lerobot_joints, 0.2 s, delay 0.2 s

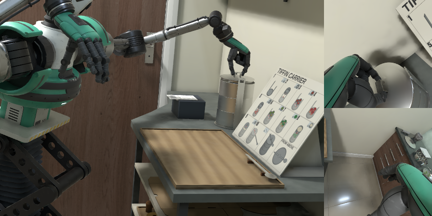R joints 119 100 -56 137 -81 102 -133, 327 -335 311, -1 0 -100, 98 -18 -1, 96, tips 15 -12 123, 21 106 124, 4 106 125, -13 107 122, -28 104 102. L joints 74 78 -39 79 66 -77 19, 550 590 213, 1 2 -100, -91 -42 -2, 11, tips 15 -28 124, 15 -64 125, 6 -45 63, -10 -42 56, -22 -42 51. Torso joints 186. Base. Camera 838 -1458 535, -26 94 -23, 95 29 8
{"right_j1.pos": 118.8, "right_j2.pos": 99.9, "right_j3.pos": -56.1, "right_j4.pos": 137.0, "right_j5.pos": -81.1, "right_j6.pos": 102.0, "right_j7.pos": -133.3, "right_grip.pos": 100, "right_thumb_x.pos": 15.0, "right_thumb_y.pos": -12.1, "right_thumb_z.pos": 123.1, "right_index_x.pos": 21.1, "right_index_y.pos": 105.7, "right_index_z.pos": 124.2, "right_middle_x.pos": 4.0, "right_middle_y.pos": 106.3, "right_middle_z.pos": 125.3, "right_ring_x.pos": -12.5, "right_ring_y.pos": 106.7, "right_ring_z.pos": 121.6, "right_little_x.pos": -28.1, "right_little_y.pos": 104.4, "right_little_z.pos": 102.2, "left_j1.pos": 74.4, "left_j2.pos": 78.4, "left_j3.pos": -38.7, "left_j4.pos": 78.6, "left_j5.pos": 65.7, "left_j6.pos": -77.3, "left_j7.pos": 19.0, "left_grip.pos": 12, "left_thumb_x.pos": 14.6, "left_thumb_y.pos": -28.2, "left_thumb_z.pos": 124.0, "left_index_x.pos": 15.3, "left_index_y.pos": -64.2, "left_index_z.pos": 125.2, "left_middle_x.pos": 6.5, "left_middle_y.pos": -44.7, "left_middle_z.pos": 62.9, "left_ring_x.pos": -9.9, "left_ring_y.pos": -41.9, "left_ring_z.pos": 56.2, "left_little_x.pos": -21.9, "left_little_y.pos": -42.0, "left_little_z.pos": 51.0, "t1.pos": 185.6, "forward.pos": 0.0, "left.pos": 0.0, "turn_left.pos": 0.0}

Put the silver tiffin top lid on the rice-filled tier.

{"right_j1.pos": 118.8, "right_j2.pos": 99.9, "right_j3.pos": -56.1, "right_j4.pos": 137.0, "right_j5.pos": -81.1, "right_j6.pos": 102.1, "right_j7.pos": -133.3, "right_grip.pos": 100, "right_thumb_x.pos": 14.9, "right_thumb_y.pos": -12.0, "right_thumb_z.pos": 123.1, "right_index_x.pos": 21.1, "right_index_y.pos": 105.6, "right_index_z.pos": 124.3, "right_middle_x.pos": 3.9, "right_middle_y.pos": 106.3, "right_middle_z.pos": 125.3, "right_ring_x.pos": -12.6, "right_ring_y.pos": 106.7, "right_ring_z.pos": 121.6, "right_little_x.pos": -28.2, "right_little_y.pos": 104.3, "right_little_z.pos": 102.2, "left_j1.pos": 73.0, "left_j2.pos": 78.8, "left_j3.pos": -39.0, "left_j4.pos": 78.9, "left_j5.pos": 66.0, "left_j6.pos": -75.7, "left_j7.pos": 19.5, "left_grip.pos": 0, "left_thumb_x.pos": 15.7, "left_thumb_y.pos": -33.4, "left_thumb_z.pos": 122.9, "left_index_x.pos": 16.3, "left_index_y.pos": -58.4, "left_index_z.pos": 124.3, "left_middle_x.pos": 6.4, "left_middle_y.pos": -44.2, "left_middle_z.pos": 63.6, "left_ring_x.pos": -9.9, "left_ring_y.pos": -42.9, "left_ring_z.pos": 56.2, "left_little_x.pos": -21.5, "left_little_y.pos": -42.0, "left_little_z.pos": 50.9, "t1.pos": 185.6, "forward.pos": 0.0, "left.pos": 0.0, "turn_left.pos": 0.0}
